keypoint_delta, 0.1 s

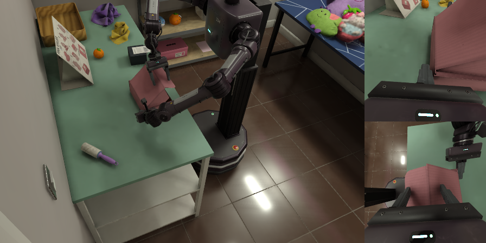R -70 1049 1224, 27 86 -42, -89 6 -45, 77. L -177 1181 1108, -40 56 73, 88 0 48, 0. Base. Camera 2015, 3 75 66, 100 -4 0

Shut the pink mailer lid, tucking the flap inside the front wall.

R519510510466515483475484487 L499500500505501503497501498 B500500500
